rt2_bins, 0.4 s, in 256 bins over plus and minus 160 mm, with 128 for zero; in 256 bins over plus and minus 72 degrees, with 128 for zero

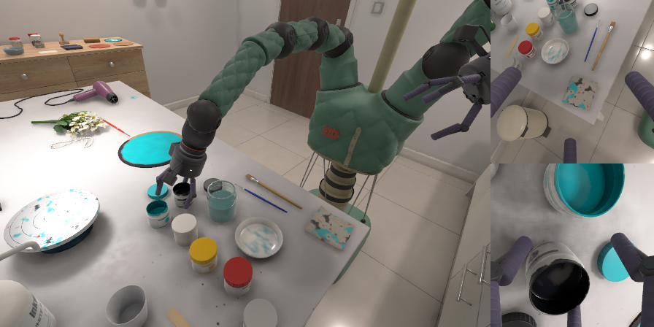R 807 -176 32, 33 -18 -93, 82 -44 37, 83. L 473 227 319, 52 -58 -63, -69 -72 10, 102. Camera 1029 281 497, -60 -55 -59, -70 71 5

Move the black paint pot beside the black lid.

0 128 128 128 128 128 128 164 128 128 128 128 128 128 0
